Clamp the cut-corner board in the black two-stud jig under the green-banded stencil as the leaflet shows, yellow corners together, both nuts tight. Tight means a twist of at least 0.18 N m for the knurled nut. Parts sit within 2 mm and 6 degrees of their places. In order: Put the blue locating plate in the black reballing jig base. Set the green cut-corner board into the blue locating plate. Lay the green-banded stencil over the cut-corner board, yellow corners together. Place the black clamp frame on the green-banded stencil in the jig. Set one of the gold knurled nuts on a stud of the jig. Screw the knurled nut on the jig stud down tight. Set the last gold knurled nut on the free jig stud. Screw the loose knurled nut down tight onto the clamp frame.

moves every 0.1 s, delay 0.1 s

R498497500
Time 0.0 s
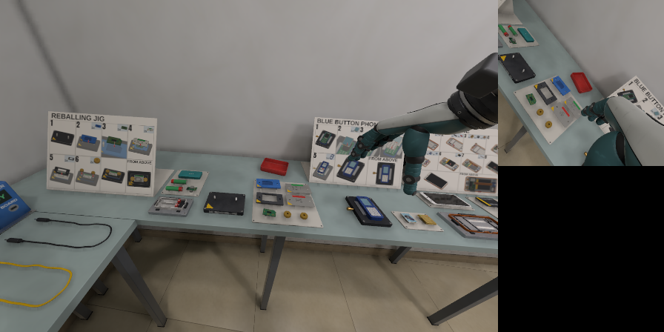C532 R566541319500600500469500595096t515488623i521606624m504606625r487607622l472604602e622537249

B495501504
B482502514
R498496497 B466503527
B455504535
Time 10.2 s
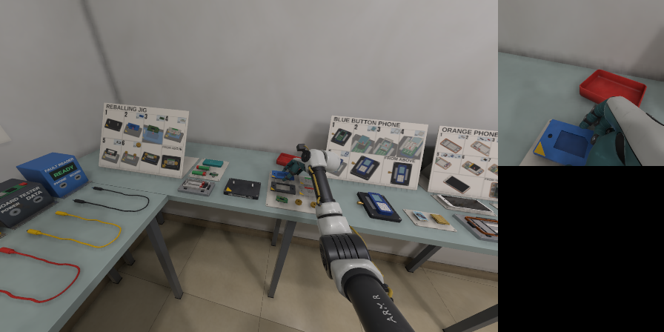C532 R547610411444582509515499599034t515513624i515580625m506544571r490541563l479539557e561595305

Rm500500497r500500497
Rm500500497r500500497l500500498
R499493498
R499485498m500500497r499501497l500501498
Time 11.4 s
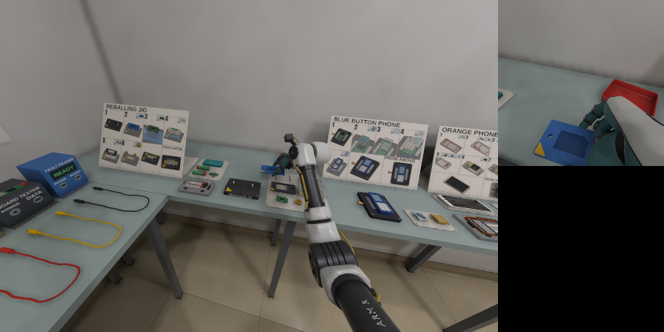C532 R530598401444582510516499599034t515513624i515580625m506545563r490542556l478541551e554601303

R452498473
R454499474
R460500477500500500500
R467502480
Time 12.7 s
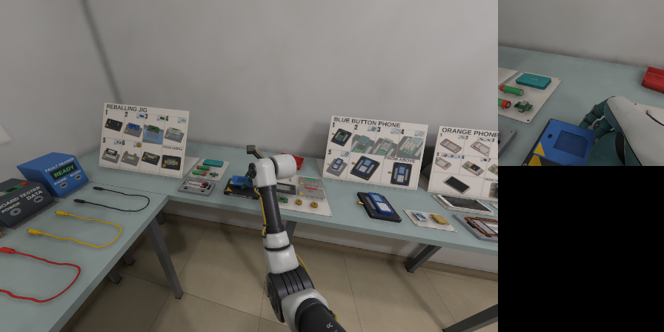C532 R501602385444582510517500598034t515513624i515580625m506545563r490542556l478542551e530613293

R499499501500500501500
R499500500
R499501499
R500503498
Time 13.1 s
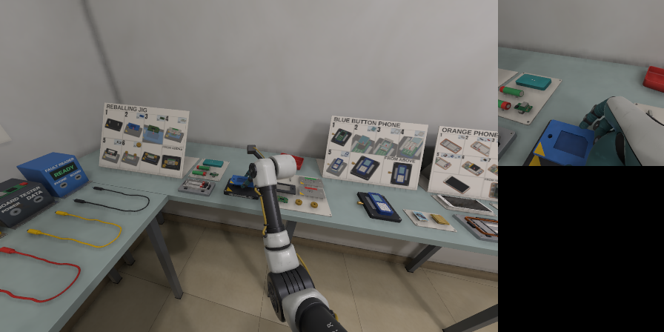C532 R501602386443582510517500598034t515513624i515580625m506545563r490542556l478542551e530613294

R500503498
R500503499
R499503499
R499504499
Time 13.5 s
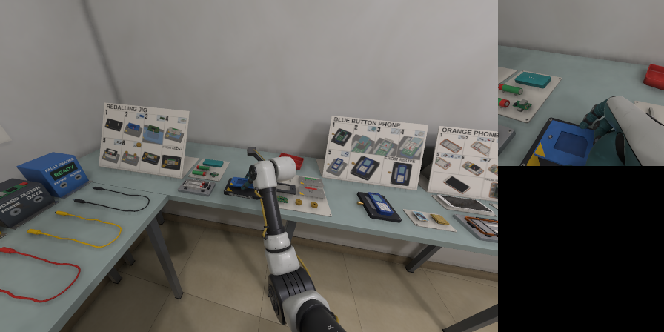C532 R501604386443582510517500598034t515513624i515580625m506545563r490542556l478542551e531614293

R499504498
R499504499
R499503499
R499503499
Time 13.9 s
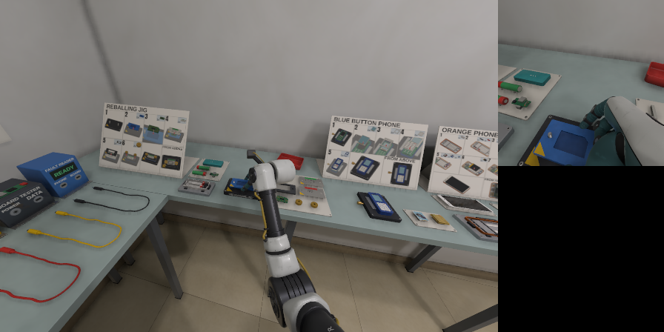C532 R501606386443582510517500598035t515513624i515580625m506545563r490542556l478542551e531615292

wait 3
Rt500511499i501489499
Rt501500500i500499500
Rt500498500i500502500
Rt500496500i500504500
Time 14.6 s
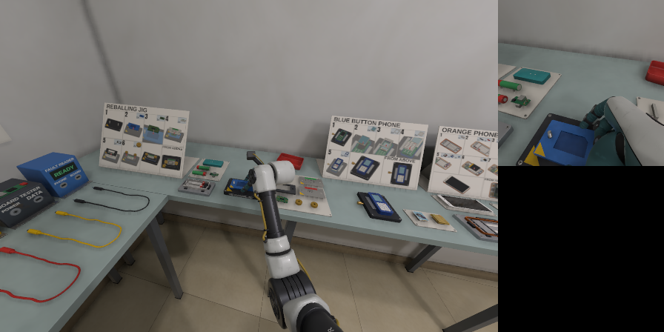C532 R501607386443582510517500598036t515512624i515581625m506545563r490542556l478542551e531615291

Rt500496500i500504500
Rt500497500
Rt500499500i500501500m500499505r500498503l500499501
Rm500498507r500498506l501498505
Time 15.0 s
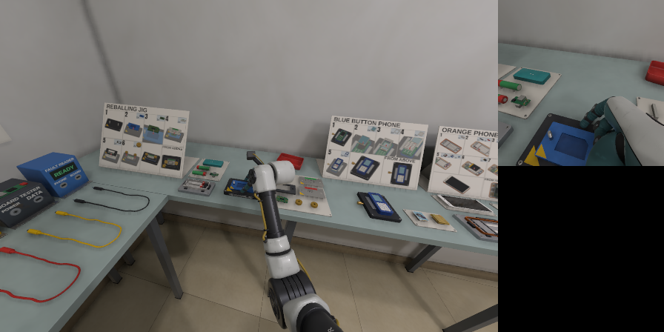C532 R501607386443582510517500598042t515508624i515585625m506545563r490542556l478542551e531615291

R500495498m500498508r500499505l500498504
R500488498m500500506r500500503l501499506
R504480497m500501504r500500502l500499504
R510475495r500500502l501499504
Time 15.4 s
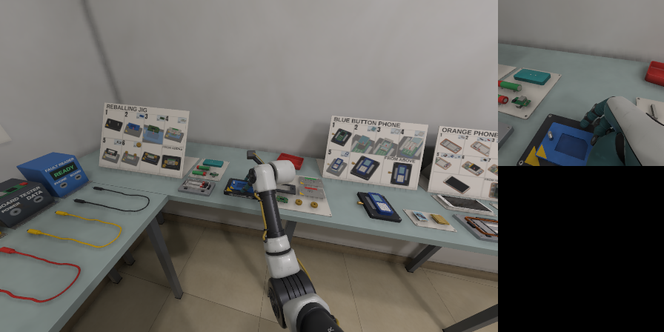C532 R501605386443582510517500598041t515508624i515585625m506543572r490541562l479540557e531614293

R522477490501502501500r500500502l500500502
R534483485501504501500m500500501r500500502
R544491480500505502500r500500502
R550496478500506503500r500500502
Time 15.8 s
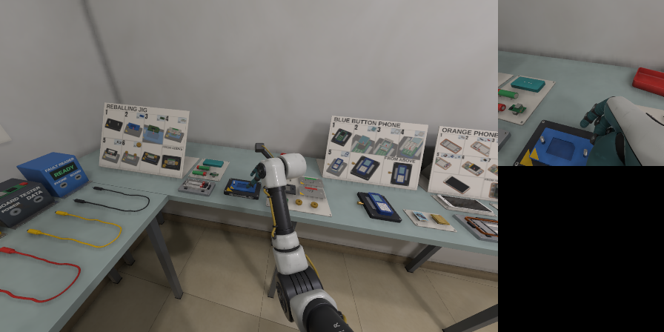C532 R509598383443581513520499598042t515508624i515585625m506544574r490541564l479539559e538614293

R551499477500507503500
R550500478501506503500
R543501480501505502500
R536504483500503502500
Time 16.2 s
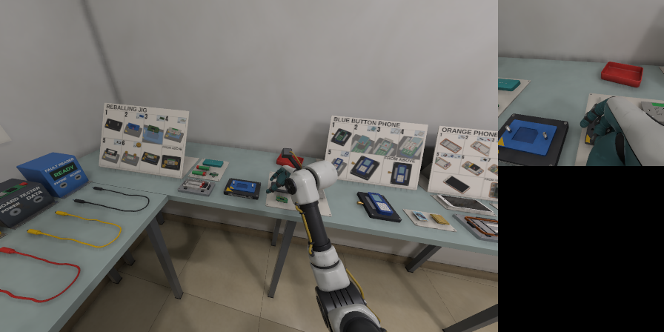C532 R528598375441579518529499596042t515508624i515585625m506544574r490541566l478539559e564617286

R525507488
R514510493
R505509496
hold
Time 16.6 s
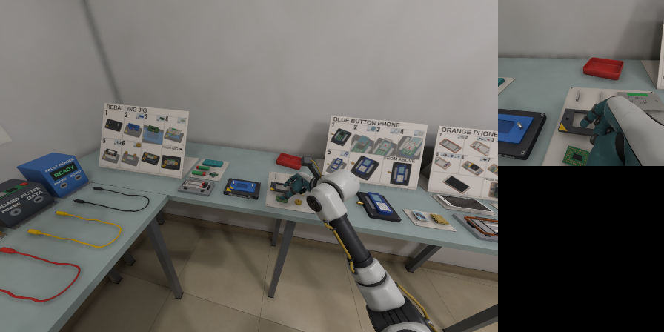C532 R539601371440578520531500595042t515508624i515585625m506544574r490541566l479539559e586613277

hold
hold
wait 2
R500499500
hold
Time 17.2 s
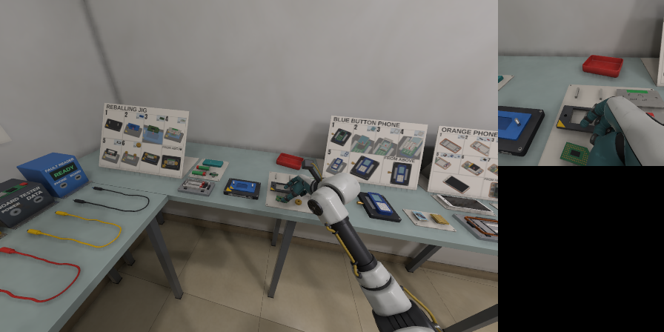C532 R540602370440578520531500595042t515508624i515585625m506544574r490541566l479539559e588613276

hold
hold
R499497499495503496500t500505500i500494500
R498497498490506492500t500511500i500488500
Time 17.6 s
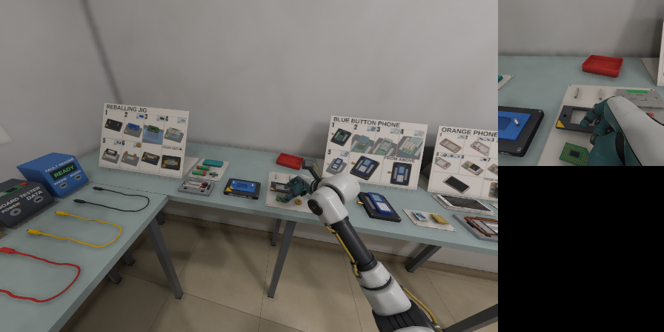C532 R540603370440578519531500595041t515508624i515585625m506544574r490541566l479539559e588613276

R496496498486507489500t500511500i500488500
R495497497486506489500t500510500i500488500
R496497497490504492500t500509500i500488500
Rt500509500i500493500
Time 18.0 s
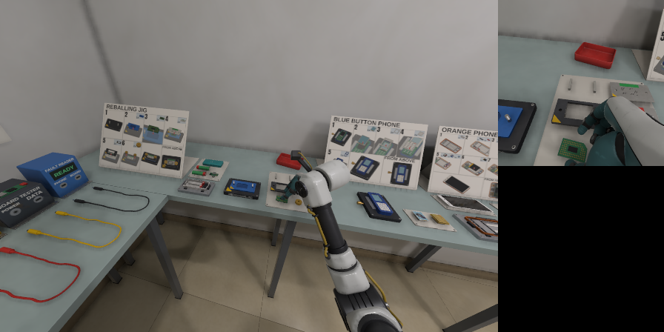C532 R539602369452587510540512591022t515520624i515570626m506544574r490541566l479539559e570615286

Rt500510500i500494500
Rt501504499i501493499
Rt502516495i503480494m500500497r500500498l500500498
Rt500504499i500495499m500500499r500499500l501500500
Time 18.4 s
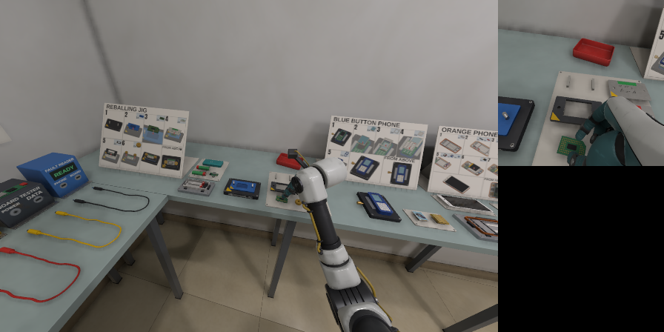C532 R540602369454588508541513590007t515530624i516560625m506544574r490541566l478539559e565615288

Rt500512497i501491497m500500498r500500498l501500499
R498498499t499494502i498511503m500500502r500500501l500500501
hold
hold
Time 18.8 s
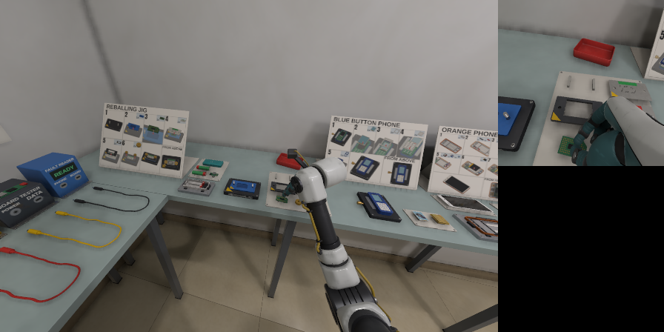C532 R539602369454588508541513590000t515536623i516556624m506544573r490540565l479539559e565615288

Rt500497501
hold
hold
R501499499506498504500
R502501499511495508500
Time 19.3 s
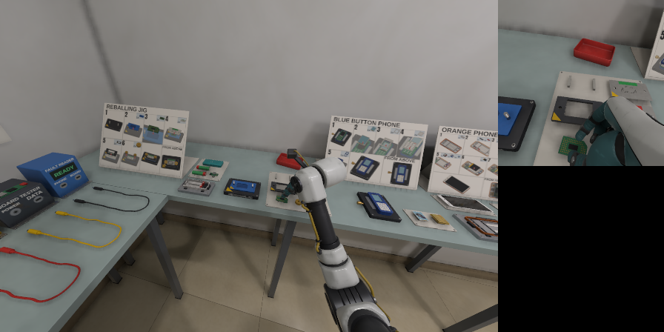C532 R539602369454588509541513590007t515531624i515562625m506544574r490540566l478539559e565615289

R503502499514493511500
R502501499514493511500
R500499499510495508500
hold
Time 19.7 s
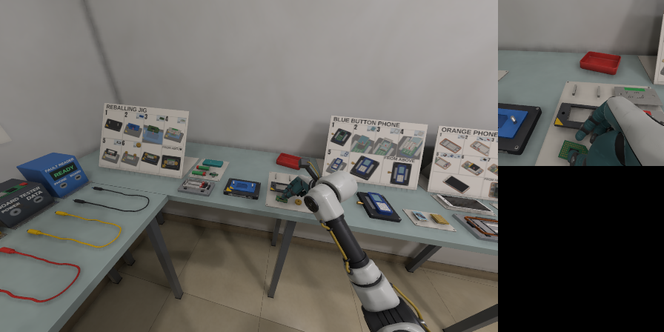C532 R540603370441579519532500595007t515531624i515562625m506544574r490540566l478539559e586614276

hold
hold
hold
hold
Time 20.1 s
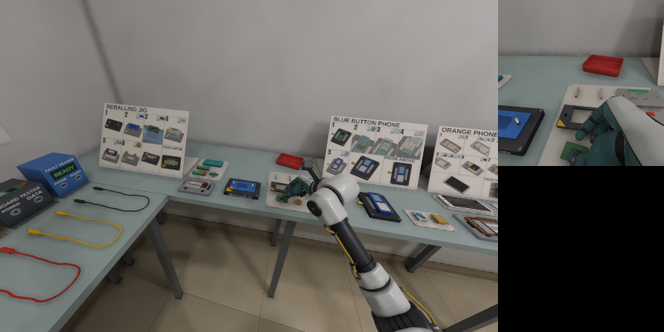C532 R540603370440578520531500595007t515531624i515562625m506544574r490540566l478539559e587613276

hold
R500499498
hold
R500498499
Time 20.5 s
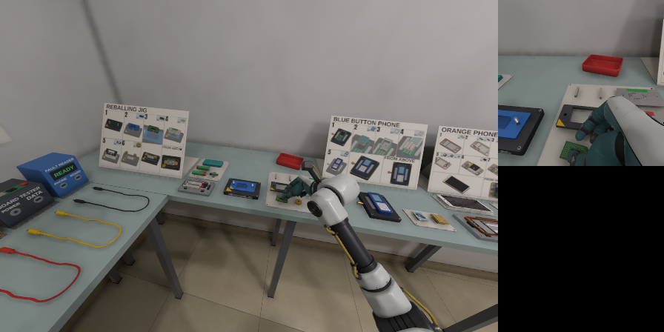C532 R540603370440578520531500595007t515531624i515562625m506544574r490540566l478539559e588613275

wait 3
R499499499
R499501499
R500503498
R500504498
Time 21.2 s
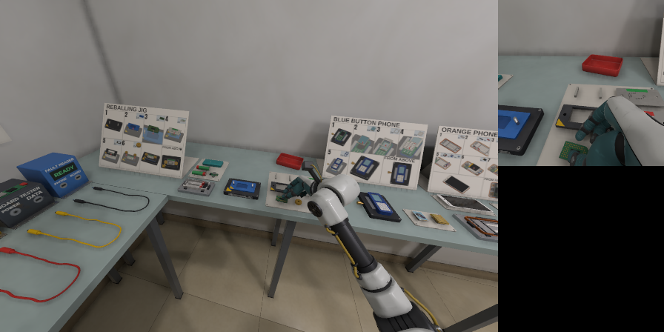C532 R540604370440578520531500595007t515531624i515562625m506544574r490540566l478539559e588613275

R500504499
R499504499
R499504499
R499503499
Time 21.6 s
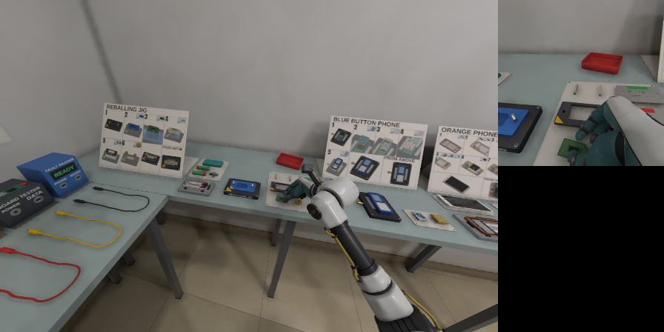C532 R540606370440578520531500595007t515531624i515562625m506544574r490540566l478539559e588614274

R499503499
R499504499
R499503499
R499502499
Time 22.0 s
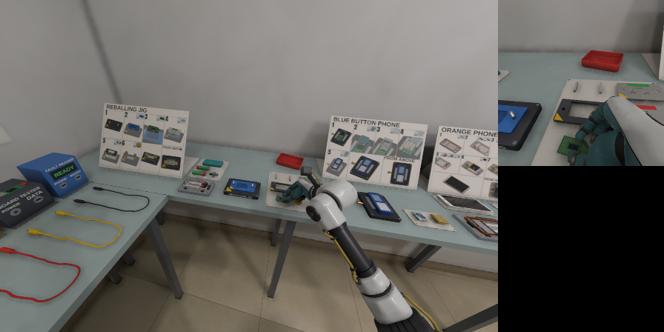C532 R540608370440578520531500595007t515531624i515562625m506544574r490540566l478539559e588615273

R499501499
R499498499
Ri500501500
hold
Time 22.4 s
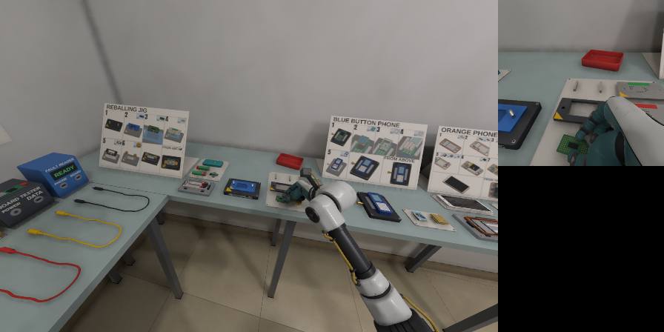C532 R540609370440578520531500595007t515531624i515562625m506544574r490540566l478539559e588615273

hold
hold
Ri500502501
hold
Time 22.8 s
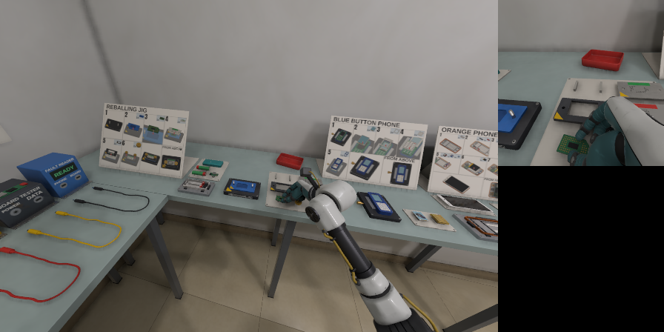C532 R540609370440578520531500595007t515531624i516562625m506544574r490540566l478539559e587615273

Rt500502500i500499500
Rt499505500i500494500
hold
Rt500504500i501494500
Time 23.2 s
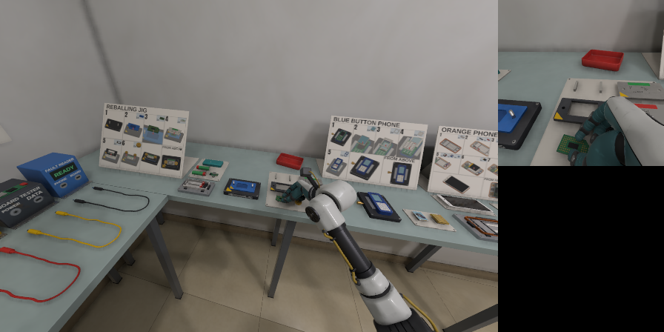C532 R540608370440578520531500595003t515534624i516560626m506544574r490540566l478539559e588615273

R500499498t500501500i501497499
Rt500505498i501493497m500500499r500500499
Rt500509497i501489496m500500497r500500497l501500497
Rt500508497i501490497
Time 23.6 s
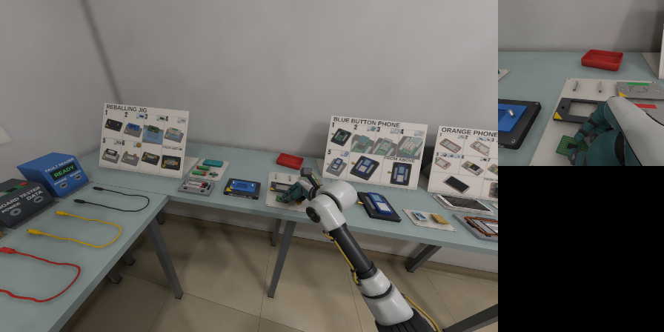C532 R540609370440578520531500595003t516533625i516559626m506544574r490540565l478539559e588615273

Rt500506498i501493498m500500497r500500497
Rt500505498i501494498m500500497r500500497l500500498
Rm500500497
Rt500506499m500500497r500501498l500501498
Rl500501499
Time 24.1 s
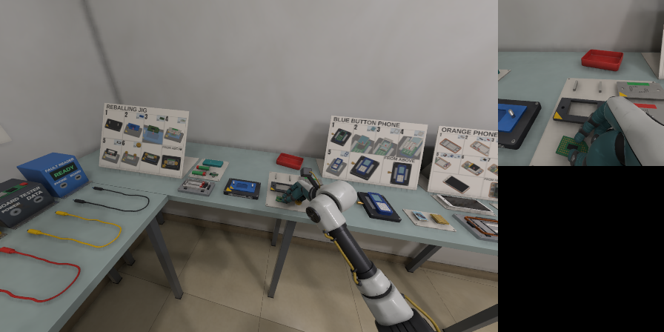C532 R540609370440578520531500595003t515533624i516558626m506544569r490540561l479540555e588615273

R499498499
R499495499
R499490499
R497482500
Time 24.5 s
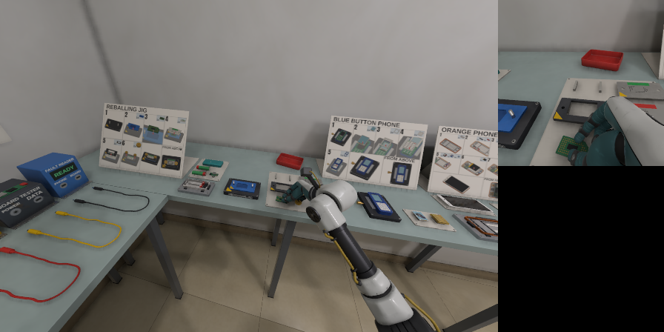C532 R540608370440578520531500595003t515533625i516558626m506544568r491541560l479540554e588615273

R495477501
R488476504
R480477507500499499500
R469482512499497498500
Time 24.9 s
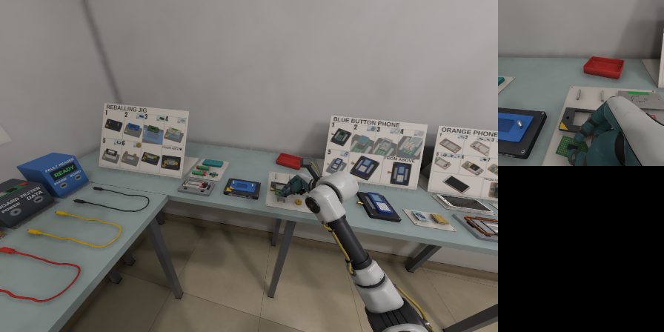C532 R537600371440578520531500595003t515533625i516558626m506544568r491541560l479540554e584614278

R460489515499496498500
R453495518499495497500
R449497520500494497500
R448498520500493496500
